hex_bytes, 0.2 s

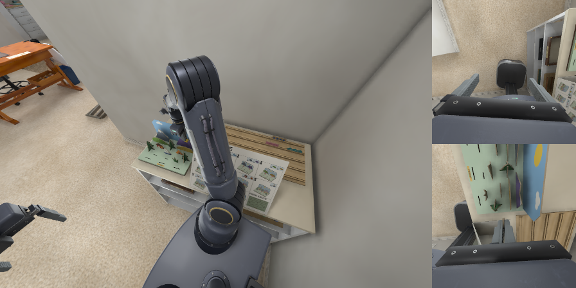R -165 572 493, 1 100 0, 35 0 94, 2. L -459 436 35, 0 100 0, 53 0 85, 110. Base. Head -58 52. Camera 1589, 0 78 62, 100 0 0

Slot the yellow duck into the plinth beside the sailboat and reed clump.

9CB718946800800800FEE7FB7FD7FE800800800000800800800800800
